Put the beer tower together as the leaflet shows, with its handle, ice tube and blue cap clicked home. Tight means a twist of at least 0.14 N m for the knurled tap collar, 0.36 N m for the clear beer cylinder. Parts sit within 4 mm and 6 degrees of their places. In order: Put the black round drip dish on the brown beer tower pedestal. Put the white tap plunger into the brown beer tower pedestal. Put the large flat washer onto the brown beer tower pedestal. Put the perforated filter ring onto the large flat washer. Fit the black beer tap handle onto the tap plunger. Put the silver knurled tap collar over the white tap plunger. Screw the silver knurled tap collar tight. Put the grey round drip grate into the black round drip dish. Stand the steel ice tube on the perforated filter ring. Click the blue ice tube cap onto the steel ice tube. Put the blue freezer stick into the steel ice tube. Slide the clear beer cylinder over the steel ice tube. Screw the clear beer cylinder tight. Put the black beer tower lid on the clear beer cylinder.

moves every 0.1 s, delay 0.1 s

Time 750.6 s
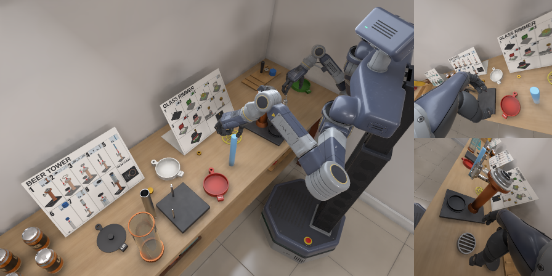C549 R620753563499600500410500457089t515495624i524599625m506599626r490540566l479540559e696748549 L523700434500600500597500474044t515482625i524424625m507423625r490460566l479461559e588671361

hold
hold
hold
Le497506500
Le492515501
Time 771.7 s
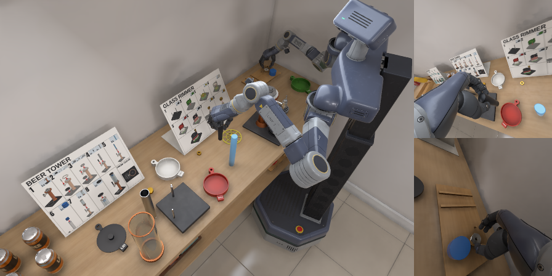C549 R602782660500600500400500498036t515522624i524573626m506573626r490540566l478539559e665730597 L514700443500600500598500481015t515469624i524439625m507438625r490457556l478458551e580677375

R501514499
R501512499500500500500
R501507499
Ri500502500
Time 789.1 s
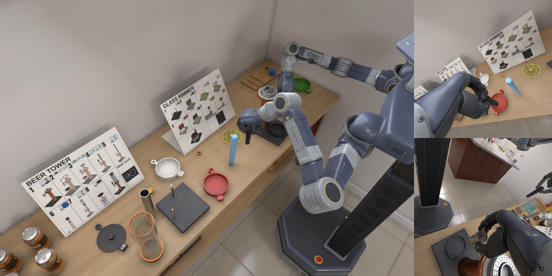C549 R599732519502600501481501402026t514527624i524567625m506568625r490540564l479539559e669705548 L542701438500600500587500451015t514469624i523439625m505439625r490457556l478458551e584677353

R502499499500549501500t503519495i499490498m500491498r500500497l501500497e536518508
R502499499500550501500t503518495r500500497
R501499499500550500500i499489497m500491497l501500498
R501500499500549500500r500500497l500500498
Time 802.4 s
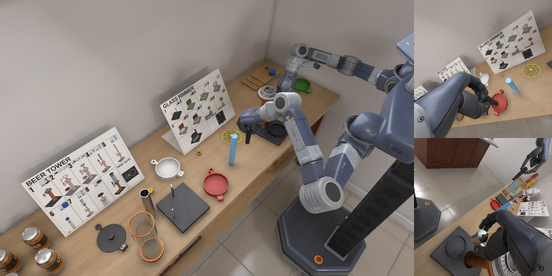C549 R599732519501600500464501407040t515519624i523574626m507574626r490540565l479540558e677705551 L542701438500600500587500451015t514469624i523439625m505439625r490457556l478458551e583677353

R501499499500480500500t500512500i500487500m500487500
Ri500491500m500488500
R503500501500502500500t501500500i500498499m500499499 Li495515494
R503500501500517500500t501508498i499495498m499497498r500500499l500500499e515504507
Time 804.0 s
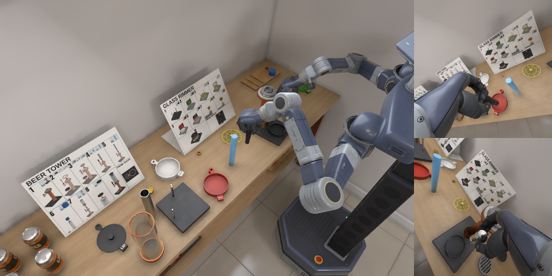C549 R599732519501600500407501537024t515526624i524565626m506566626r490540558l479540552e684704554 L542701438500600500587500451015t515470625i524440624m506439625r490457556l478458551e583677353

R502499499501522501500t499500500i500501500m500501500r501499501l500499501 Lt503474491
R502499499501506500500t500499500i500502500m500502500
R503499500500496500500t500498500i500503500m500503500
R502500500499484500500t500497500i500503500m500503500 Lt503474490
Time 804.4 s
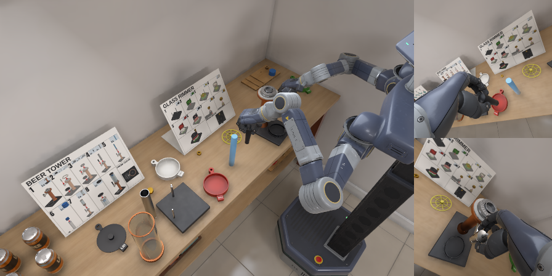C549 R599732519501600501427500568028t515525624i524567626m507568626r491540558l478540553e675702552 L542701438500600500587500451015t515469625i524440624m505439625r490457556l478458551e583677353

R501500500500468500500t500494500i500508500m500507500r500500502l501500502e527503509
R502499500500457500500t500496500i499507500m500505500l501499502
R502499500499453500500i499504499m500503499r499501505l500500505
R501499500499452500500l500500504
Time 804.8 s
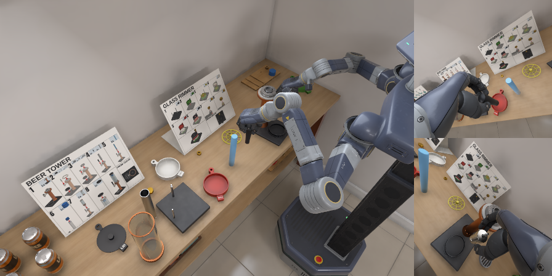C549 R599733519502600501405501532039t515520624i524574626m507574626r491539560l479539554e685703555 L542701438500600500587500451015t515469624i524440624m505439625r490457556l478458551e583677353

R501499500499452501500r499500503e512504501
R501499500499452501500i500499500r500500502l500500502
R501499501499451501500r500500502
R501499500499450500500
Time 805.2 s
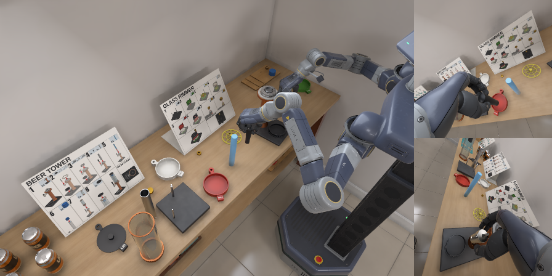C549 R599733519501600501408502461040t515520624i523574625m507574625r490540564l479539558e691705556 L542700438500600500587500451015t515469624i524440624m505439625r490457556l478458551e583677353

R501499500499451500500
R501499500499451500500r500500501e463488491
R501499500500450500500
R501499499500459501500t500507500i500493500m500493500
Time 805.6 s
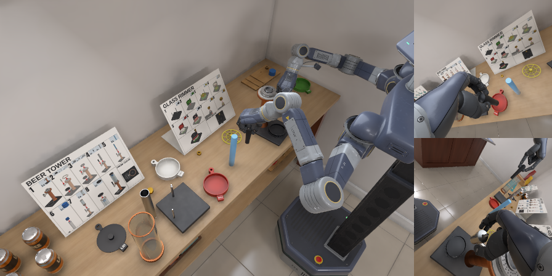C549 R599732519501600500460501409039t515520624i523574625m507574625r490540566l479539559e678704552 L542701438500600500587500451015t515469624i524440624m505439625r490457556l478458551e583677353

R501500499500477500500t500512500i500489500m500488500
R502500500500492500500t500512500i500489500m500488500
R502499500500500500500t500501500i500501500m500501500
R502500501500513500500t501508497i499500499m500500498r500501498l500500499e511503505
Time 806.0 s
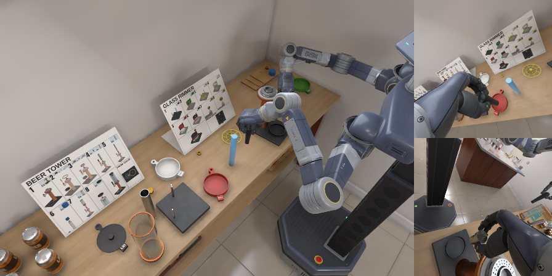C549 R599732519501600500499500400027t515524625i524566626m507566626r490540566l479539559e668700549 L542701438500600500587500451015t515469624i524440624m505439625r490457556l478458551e583677353

R502501501501532500500t502516495i499497498m499496497r500500497l501500497
R502500500501545500500t502519494i499492497m499492496e538512514
R502499499500549501500t502516495r500500497
R502499499500549501500t502517495i499490498m500490497r500500497l501501498
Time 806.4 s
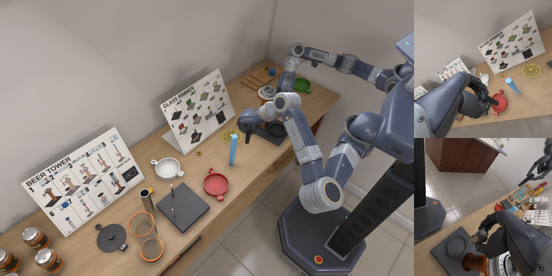C549 R599733520502600501458501409025t514527624i524567625m506567625r490540564l479539557e679703553 L542701438500600500587500451015t515469624i524440624m505439625r490457556l478458551e583677353

R501499499500549501500t503517495l501500498
R501499499501549501500r500500497l500500498e520495506
R502499500501548500500l500500498e508495503
R502499500500548500500
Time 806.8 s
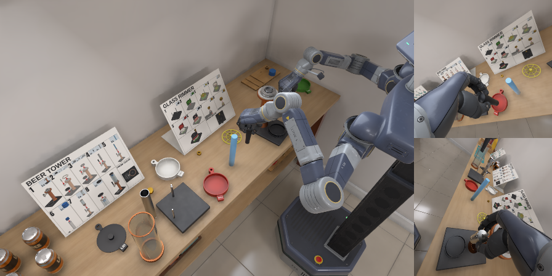C549 R599733519501600501408501462025t514527624i524566625m506567625r490540561l479539555e691705556 L542701438500600500587500451015t515469624i524440624m505439625r490457556l478458551e583677353

R501500500500549500500r500501497l500501498
R501500500501549500500
R501499500501550500500
R501499500502542500500
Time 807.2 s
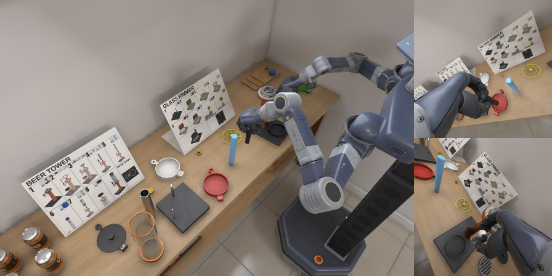C549 R599733519501600499406501533025t514527624i524566625m506567625r490541558l479540552e686703555 L542701438500600500587500451015t515469624i524440624m505439625r490457556l478458551e583677353

R501499500502523500500t504518495r499501499l500501499
hold
R502499501500501499500
Rr500502499
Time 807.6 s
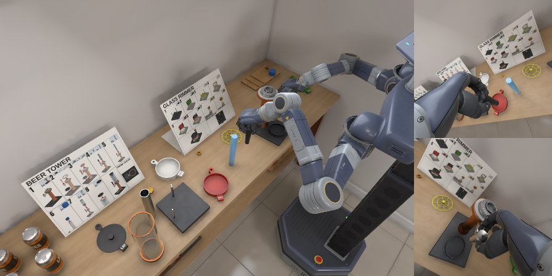C549 R599733519500600500425500567025t515527624i524566625m506566625r490541557l478541551e676702552 L542701438500600500587500451015t515469624i524440624m505439625r490457556l478458551e583677353

hold
R502499500500501500500t501511497i499494498m500495498r500501500e499497500
R502499500500503500500t500502500i500499500m500499500r500499500e498497500
Rt500499500i500501500m500501500e497497499
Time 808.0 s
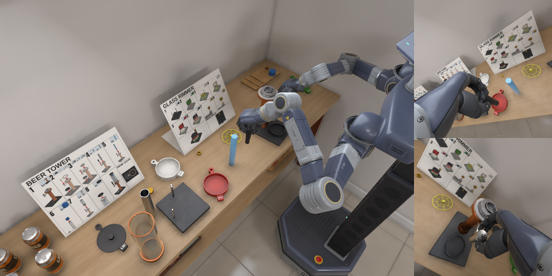C549 R599733519501600500426500567025t516527624i524566625m506566625r490543556l478541551e676702552 L542701438500600500587500451015t515469624i524440624m505439625r490457556l478458551e583677353

R501499500500497500500t500498500i500503500m500502500r500499500 Li496514494
R502499500500487500500t500497500i500504500m500504500
R502500500500471500500t500495500i500506500m500506500r500499502l500499501
R502500500500459500500r500498503l501498503
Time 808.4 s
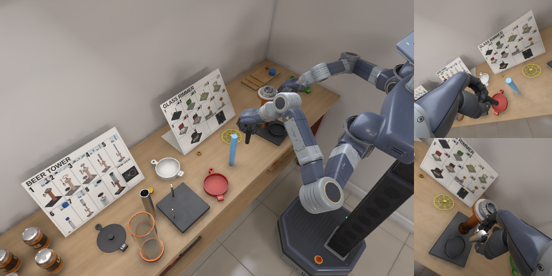C549 R599733519501600500421501562030t515524624i524569625m506569625r490542556l478541551e677702553 L542701438500600500587500451015t515469624i523439624m505439625r490457556l478458551e583677353

R502499500499453500500t500497500r500499506l500498505e533505508
R502499500499452500500r500499504
R501499500499452501500l500500502
R501500500499452501500r500500502l501500502
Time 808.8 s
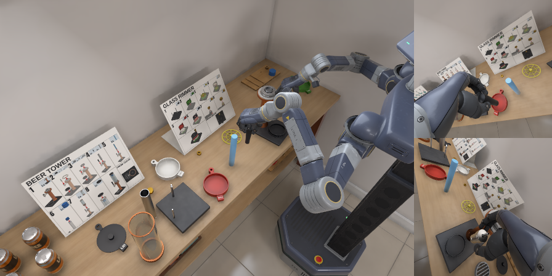C549 R599733519502600501400502500039t515520624i524574625m506574625r490540561l478539555e690704556 L542700438500600500587500451015t515469624i522439624m505439625r490457556l478458551e583677353

R501500501499452500500r500500502
R501499500499451500500r500500502
R501499500499450500500r500500502l500500502
R501499500500450500500r500500502e465488492
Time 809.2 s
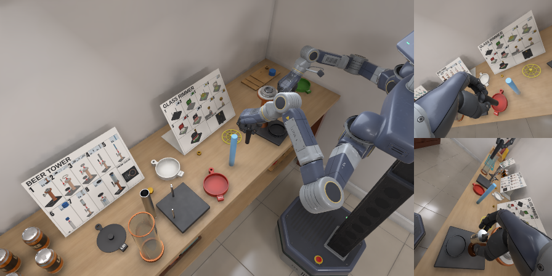C549 R599733519502600500426501433039t515520624i524574625m506574625r490540563l479539557e687706554 L542701438500600500587500451015t515469624i522439624m505439625r490457556l478458551e583677353

R501499500500450501500r500500502l500500502
R501499499499456501500t500505500i500494500m500494500
R501499499499473500500t500511500i500488500m500488500 Lt502474490i499514495m501512494
R502500500501489500500t500511500i500488500m500488500
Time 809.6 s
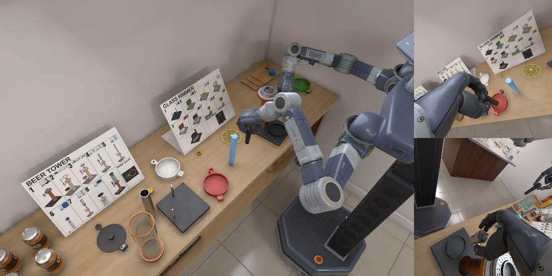C549 R599733519501600500489500401038t515521624i524573625m506573625r490540566l479539559e671701550 L542701438500600500587500451015t515469624i522439624m505439625r490457556l478458551e583677353

R502500501501499500500t500501500i499494500m500495500
R502500501500510500500t500505499i499498499m500498499
R502501501501528500500t501513497i498495498m500495497r500501498l500500498e525507511
R502501501501543500500t502521494i499491497m499491496r500500497l501500497 Lt502473489i497514494
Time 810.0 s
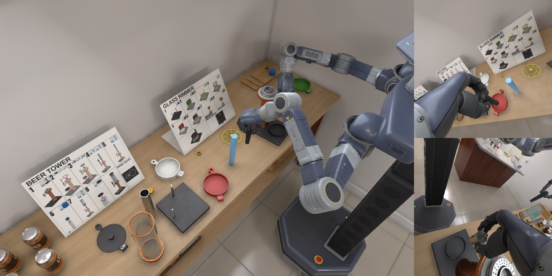C549 R599732519501600500493500400027t515524625i524565626m507566626r490540566l479539560e670701549 L542701438500600500587500451015t515469624i524440625m506439625r490457556l478458551e583677353

R502500501500549500500t503521494m499490496
R502500501500550501500t503521494i499489497m499488496r500500497l501501497e537508510 Lt502472489i497515494m500513494
R502500500501550501500r500500497
R502500500501550501500l500500498
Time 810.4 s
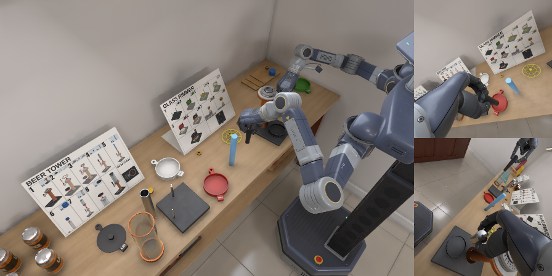C549 R599733519501600500431501428024t514527624i525565626m506566625r490540563l479539556e686705555 L542701438500600500587500451015t515469624i524440624m506439625r490457556l478458551e583677353

R502500500500549501500r500500497l500500498e511504501 Lt503471488
R502500500500548500500e497507497
R502500500500549500500r500501497l500501498 Lt503470488m499514494
R502500500501550500500
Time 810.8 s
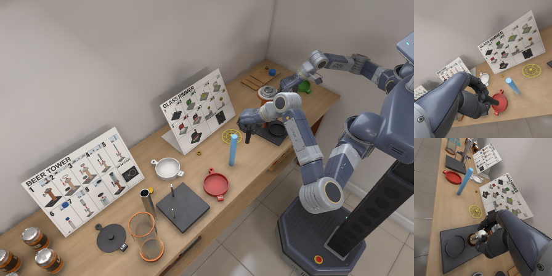C549 R599733519501600500400501493024t514527624i525565626m506566626r490540559l479540554e690706555 L542701438500600500587500451015t515469624i524440624m506439625r490457556l478458551e583677353

R502500500501550500500e466488494 Lt503469487i496516494m499515493
R502500500501546500500t502514496i498492498m500492497l500500499e463484492
R502499500501530500500t500504499i499498499m500498499l500499500
R502499500501512500500t500499500i500501500m500501500r500500501l500500501 Lt504469487
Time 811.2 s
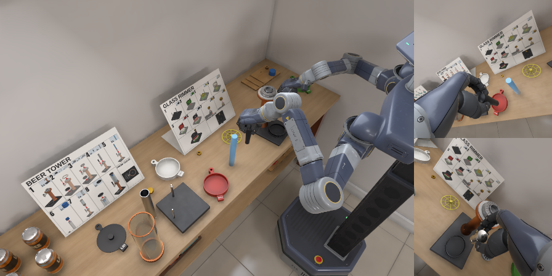C549 R599733519501600499421501561024t515527624i525565626m506566626r490541558l479541552e678702553 L542701438500600500587500451015t515469624i523440625m506439625r490457556l478458551e583677353

R502499500501499500500t500498500i500502500m500502500
R502500500500489500500t500497500i500503500m500503500
R502500500500474500500t500496500i500505500m500505500
R502500500500461500500t500495500i500507500m500506500r500500502l500500502e533504510
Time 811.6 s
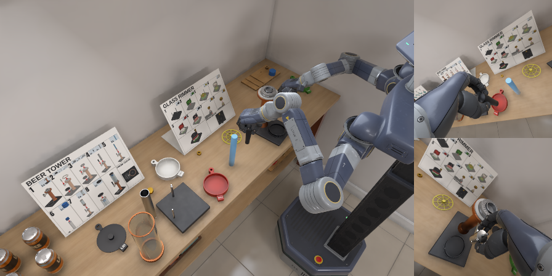C549 R599733519501600500423501564029t515524624i525568626m506568626r491541559l478540553e677702552 L542701438500600500587500451015t515469624i523440625m505439625r490457556l478458551e583677353

R502499500499454500500t500497500i499505500l500500503
R502499500499451500500r499501504l500500503
R501499500499451501500r499500504l500500503
R500499500499452501500r500500503
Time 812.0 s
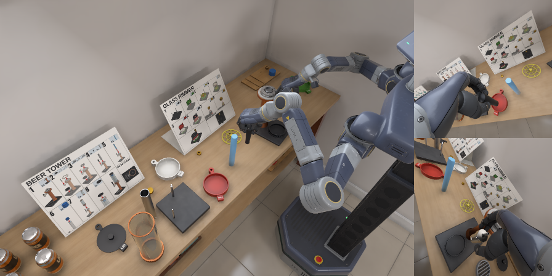C549 R599733519502600501400502503039t514520624i524574626m506574626r490541561l478540556e690704556 L542700438500600500587500451015t515469624i523440625m505439625r490457556l478458551e583677353

R501499500499452501500r500500502
R501499500499451500500r500500502l500500501
R501499500499450500500e473493495
R501499500499450500500
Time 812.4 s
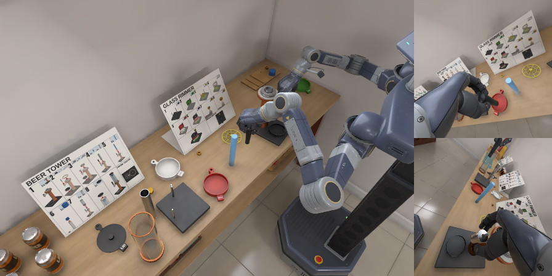C549 R599733519502600501424502436040t514520624i524574626m506574626r490541564l478540558e687706555 L542701438500600500587500451015t515469624i523440625m505439625r490457556l478458551e583677353

R501499500499451501500r500499501l501499501
R501499499499454501500t501504500i500495500m500495500
R501499499500469500500t501512500i500487500m500487500l501499501
R501499500501486500500i500487500m500487500
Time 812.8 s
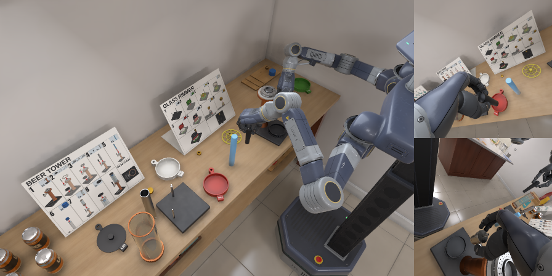C549 R599733519501600500487500401038t515520624i524573626m506573626r490540566l478540559e672702550 L542701438500600500587500451015t515469624i523440625m505439625r490457556l478458551e583677353

R502499501501498500500t500504500i500493499m500494499
R502500500500506500500t500505499e505499503
R502501501500521500500t501513496i499494497m500494496r500501498l500500498
R502500501501535500500t502521494i498491497m500490496r500500497
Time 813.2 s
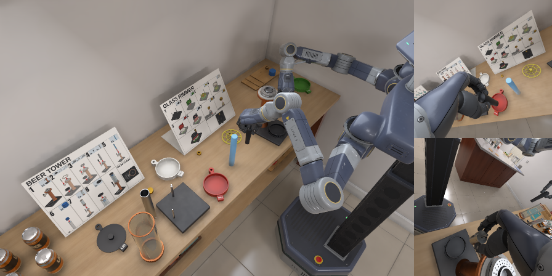C549 R599733519501600500495500400027t515524625i524565626m506566626r490540566l479539560e669700549 L542701438500600500587500451015t515469624i523440625m505439625r490457556l478458551e583677353

R502500501501541501500t503522493i498490497l501500497e535511512
R502499500500543501500t503520494i498489497m500489496r500500497
R502499500500543501500r500500497l501501497
R502500500500543500500
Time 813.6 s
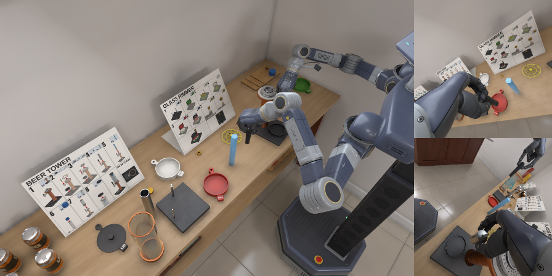C549 R599733519501600501441501419024t514527624i524566625m506566626r490540563l479539557e683705554 L542701438500600500587500451015t515469624i523440625m505439625r490457556l478458551e583677353

R502499500500543500500r500500497l500500498e520496506
R502499500501539501500l500500498
R502499500501524501500
R502499500500509501500r500501497l500501498
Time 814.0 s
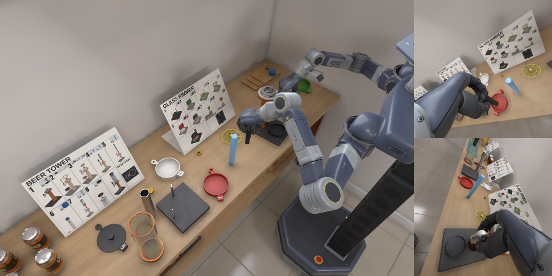C549 R599733519501600500405501469024t515527624i524565626m506566626r490540560l479540554e692704556 L542701438500600500587500451015t515469624i523440625m505439625r490457556l478458551e583677353

hold
hold
R502499500500509499500t504523492i498487496m499486494r500501499l500501499
R502499500500519499500t505535485i497481493m499481491r500502499
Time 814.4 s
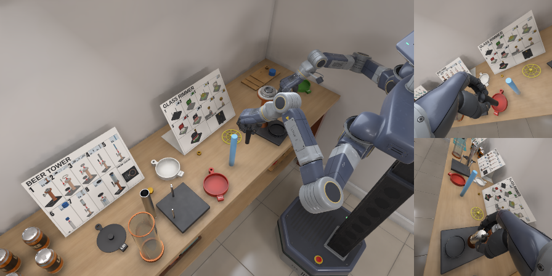C549 R599733519500600500403500477024t515527624i524565626m506566626r490541557l478541552e692704556 L542701438500600500587500451015t515469624i523440625m505439625r490457556l478458551e583677353

R502499500501522500500t506537484i496479492m499480490
R502499499501522501500i496478492m499479491e493493500
R502499499500521500500
R502499500500520500500
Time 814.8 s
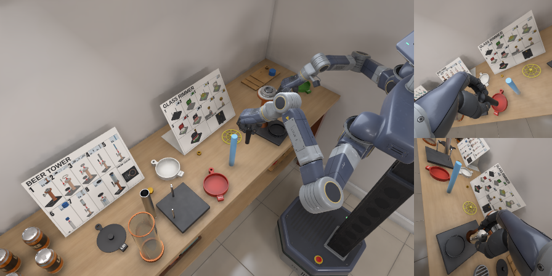C549 R599733519500600500400500507023t516528624i524566625m505565625r490543556l478542551e690702556 L542701438500600500587500451015t515469624i523440625m505439625r490457556l478458551e583677353

R501499499500513500500
R501499499t504537483m502483492
hold
hold
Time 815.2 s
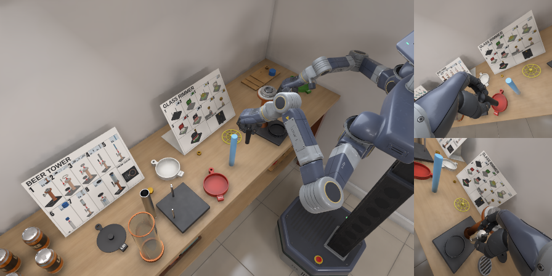C549 R599733520501600500404501526022t517527624i525565626m504563625r490543556l478542551e687701556 L542701438500600500587500451015t515469624i523440625m505439625r490457556l478458551e583677353

R502499498500509500500
R502499498500518500500
R501499498500521500500e482494496
R501499498500522500500
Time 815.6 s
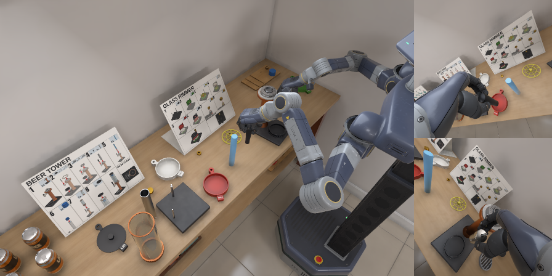C549 R599733520501600500408500539023t516527624i526565626m507565625r490543556l478542551e685701555 L542701438500600500587500451015t515469624i523440625m505439625r490457556l478458551e583677353

R501499499500522500500
R501499499500520500500
R501499499500512500500
hold
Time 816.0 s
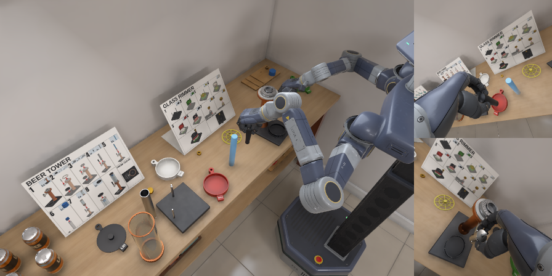C549 R599733520500600500425500566023t516527624i526565626m507565625r490543556l478542551e677700553 L542701438500600500587500451015t515469624i523440625m505439625r490457556l478458551e583677353

R501499499500501499500
hold
R501499499500500500500t504534485i495479492m499483492r499501499l500500499
Rt503526491i496484495m499487495
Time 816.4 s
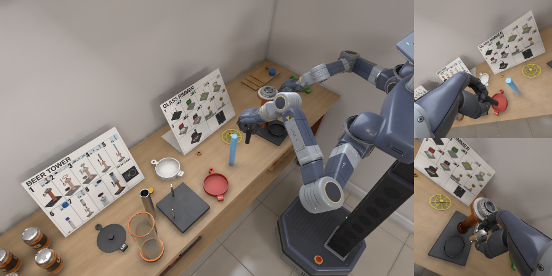C549 R599733520501600500428501569023t516527624i526565626m507565625r490543556l478542551e675699552 L542701438500600500587500451015t515469624i523440625m505439625r490457556l478458551e583677353

Rt501509498i499495499m500495499r500500499l501500500
Rt500499500i501501500m500501500r501499501l500500501
Rt500498500i501502500m501502500
Rt500497500i500503500m501503500
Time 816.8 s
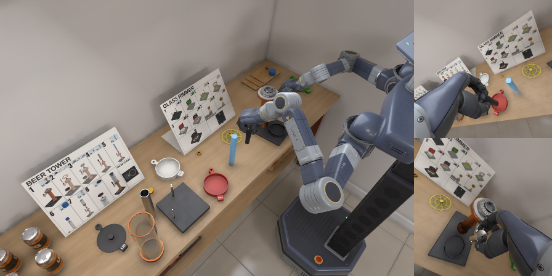C549 R599733519501600500428500569025t516526624i526566626m506566626r490543556l478542551e675699552 L542701438500600500587500451015t515469624i523440625m505439625r490457556l478458551e583677353

Rt500497500i500504500m500504500
Rt500493500i499507500m500508499r499499502l501499503
Rt500495500i498505500r499498506l500499503
Rt500497500m500504500l501498505
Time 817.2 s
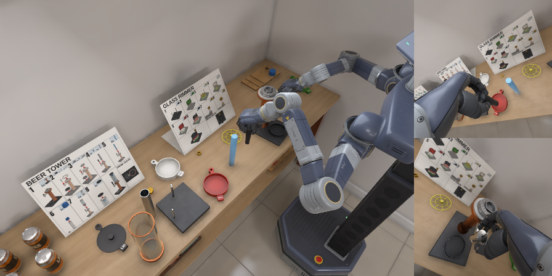C549 R599733519501600500428500569034t515522624i526571626m507571626r491542557l478541552e675699552 L542701438500600500587500451015t515469624i523440625m505439625r490457556l478458551e583677353

Rm499500500l500500503
Rt500501500r500500502l500500503
R501499500500502500500m500499500r500500502l500500502
R501499500500503500500r500500502
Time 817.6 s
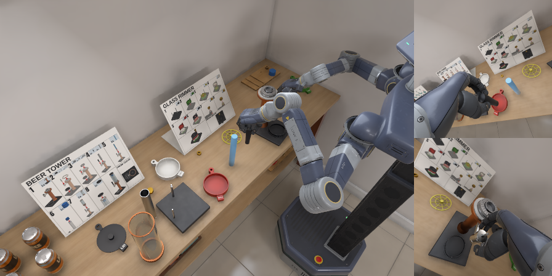C549 R599733519501600500428500569040t515519624i524574626m506575625r490540563l478540557e675699552 L542701438500600500587500451015t515469624i523440625m505439625r490457556l478458551e583677353

R502500500500499500500r500500502
R502500500500491500500r500500502l501500501e510498505
R502500500500476500500
R502499500500462500500
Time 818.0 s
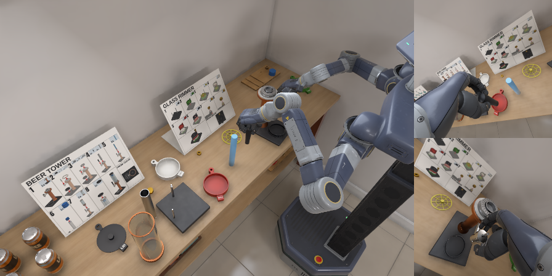C549 R599733519501600500425501567039t515520624i524574626m507574625r490540565l478540558e676699553 L542701438500600500587500451015t515469624i523440625m505439625r490457556l478458551e583677353

R502499500499455500500l500499501e536506510
R502499501499452500500
R501499501499452501500
R501499500499452501500
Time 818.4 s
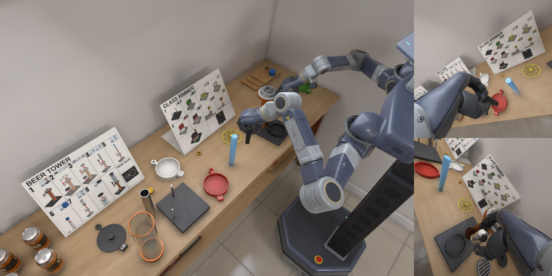C549 R599733519502600501400502509039t515520624i524574626m507574625r490540566l479539560e690701557 L542701438500600500587500451015t515469624i523440625m505439625r490457556l478458551e583677353

R501499500499453501500
R500499500499455501500t500503500i500495500m500497500
R501499499499467500500t500511500i500487500m500489500
R501499499500484500500t500512500m500488500e492498499
